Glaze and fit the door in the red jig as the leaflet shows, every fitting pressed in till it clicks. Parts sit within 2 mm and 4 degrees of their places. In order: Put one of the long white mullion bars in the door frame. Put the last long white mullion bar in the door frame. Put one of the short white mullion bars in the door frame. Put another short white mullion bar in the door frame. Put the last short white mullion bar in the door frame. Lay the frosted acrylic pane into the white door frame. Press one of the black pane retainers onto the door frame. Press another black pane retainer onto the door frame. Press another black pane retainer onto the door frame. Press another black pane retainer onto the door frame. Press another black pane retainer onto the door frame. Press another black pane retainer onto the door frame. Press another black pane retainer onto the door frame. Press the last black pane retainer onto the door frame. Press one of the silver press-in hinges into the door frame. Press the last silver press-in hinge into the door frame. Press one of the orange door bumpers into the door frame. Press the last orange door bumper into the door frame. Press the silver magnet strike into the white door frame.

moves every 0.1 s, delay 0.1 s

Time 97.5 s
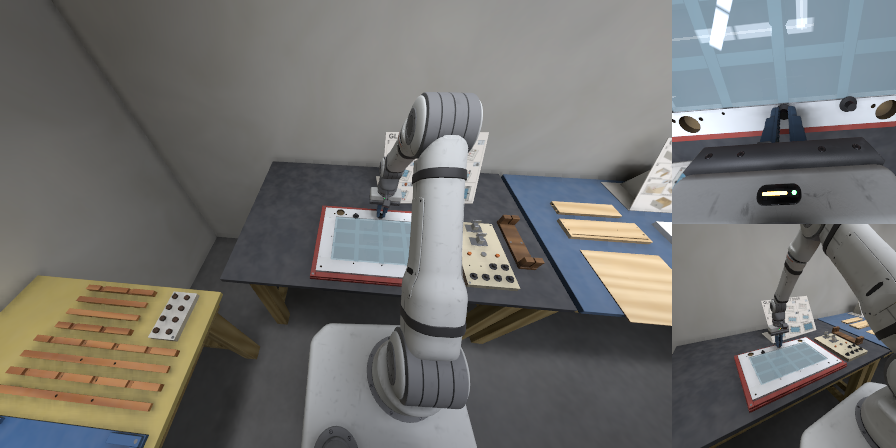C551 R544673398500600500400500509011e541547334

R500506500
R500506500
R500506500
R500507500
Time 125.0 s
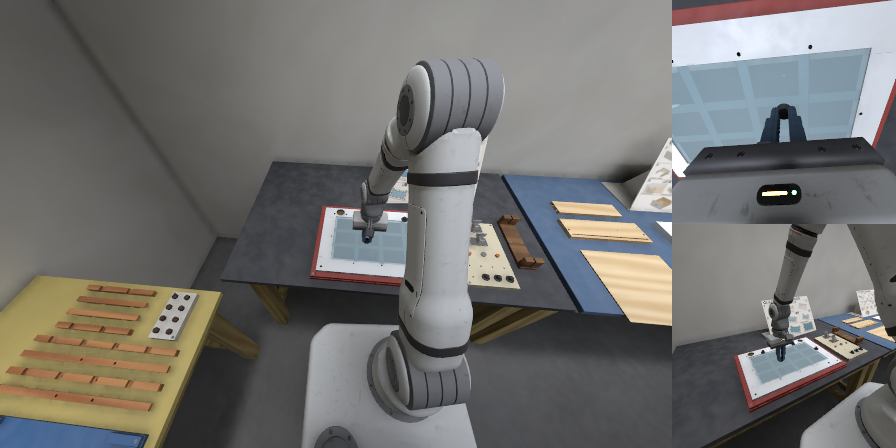C551 R521669367501600500400501510011e527533317

R447501518
R451501517
R461503514
R474508510
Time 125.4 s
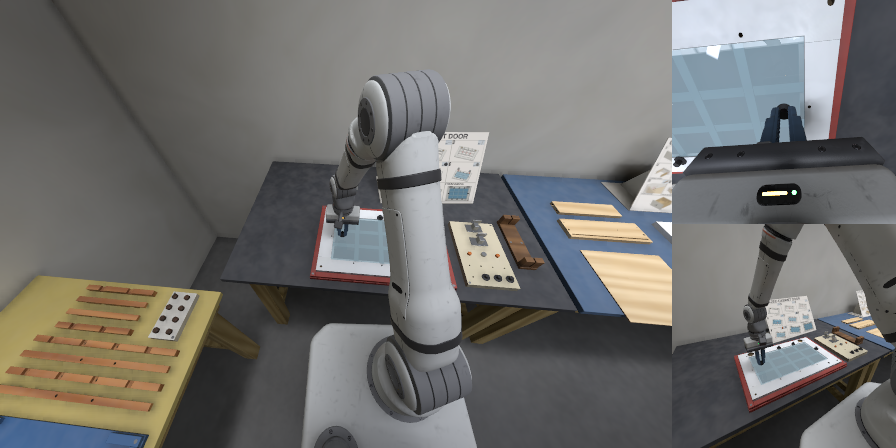C551 R500669374501600500400501510011e516538321

R486508505
hold
R499500500
R500500500
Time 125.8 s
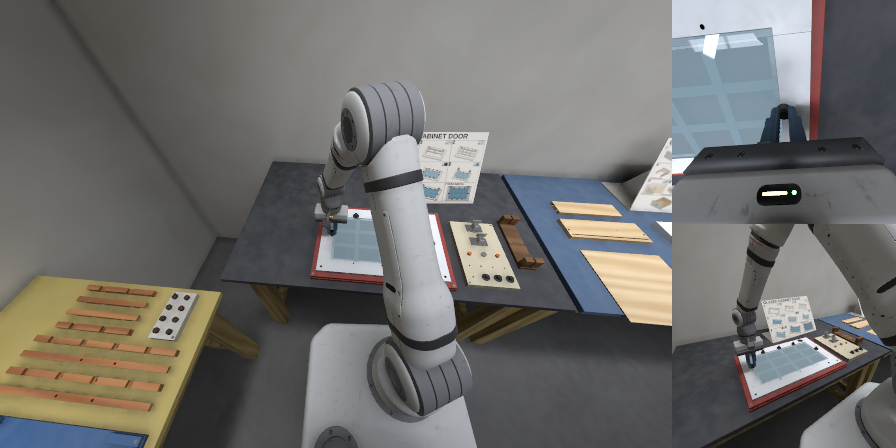C551 R495672376500600500400500510011e514540323

hold
hold
hold
R499500499
R498501498
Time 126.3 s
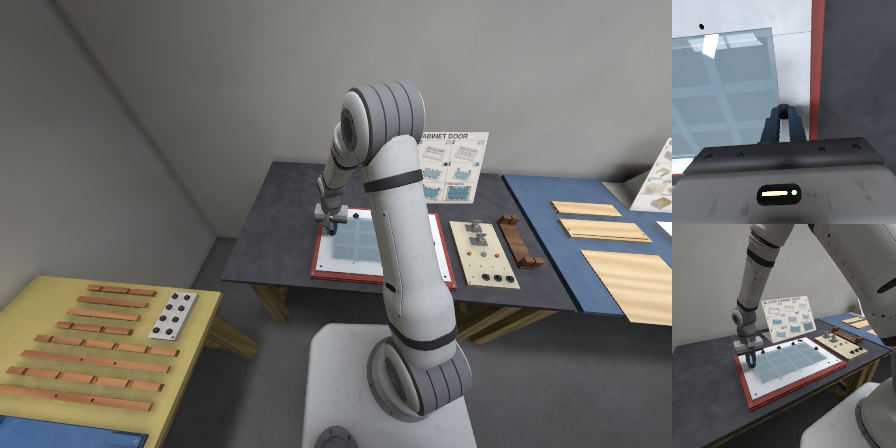C551 R495672376500600500400500510011e514540323

R498503498
R499505499
R500506500
R500506500
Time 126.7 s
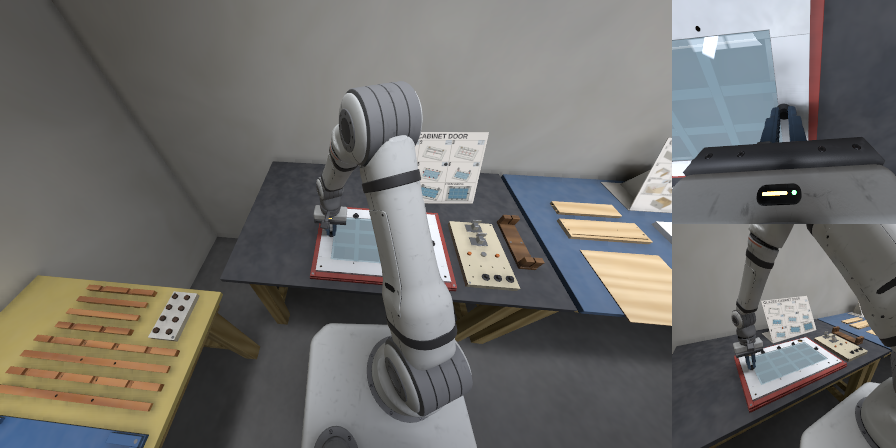C551 R494673375500600500400500510011e513541324

R500506500
R500505500
R500505500
R500506500
